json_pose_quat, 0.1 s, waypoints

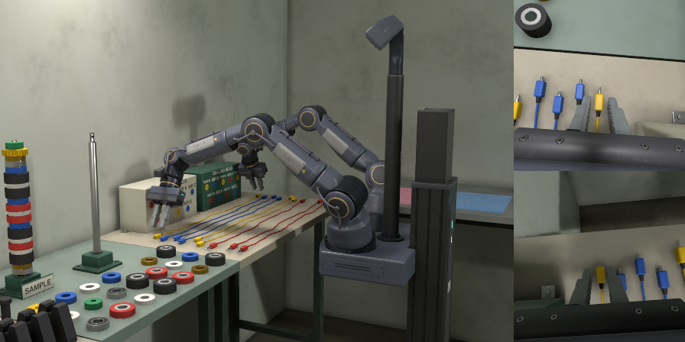R 621 -329 46, 0 -51 -86, -100 0 0, 21. L 622 382 45, 0 50 -86, 100 -1 -1, 24. Base. Camera -506 1948 526, 44 -88 -16, -90 -45 0
{"right": {"position": [0.621, -0.329, 0.046], "rotation": [0.185, 0.682, -0.682, 0.186], "gripper": 0.021}, "left": {"position": [0.622, 0.382, 0.045], "rotation": [0.186, -0.687, -0.678, -0.183], "gripper": 0.024}, "base": [0.000, 0.000, 0.000]}

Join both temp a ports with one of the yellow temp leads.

{"right": {"position": [0.620, -0.327, 0.024], "gripper": 0.022}, "left": {"position": [0.623, 0.384, 0.023]}}
